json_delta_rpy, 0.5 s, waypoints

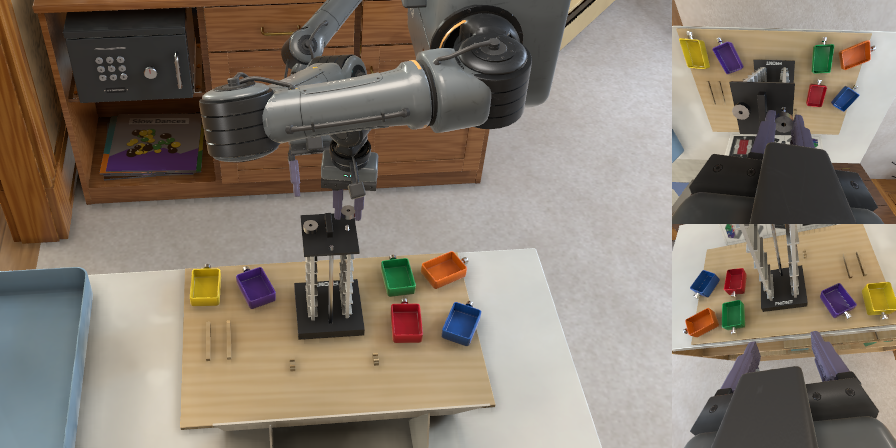R 244 -131 156, -4 71 -71, 100 7 0, 74. L 205 71 292, 0 0 -100, -99 16 0, 25. Base. Camera 352 1223 1449, -8 -69 -72, -100 9 1

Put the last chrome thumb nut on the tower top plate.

{"right": {"position": {"x": -0.5, "y": -0.5, "z": 0.1}}, "left": {"position": {"x": -0.3, "y": -0.2, "z": -11.4}, "rotation": {"roll": 0.0, "pitch": 0.0, "yaw": 33.8}, "grip": 0.00}, "base": {"forward": -0.1, "left": 0.0, "turn_left": 0.0}}
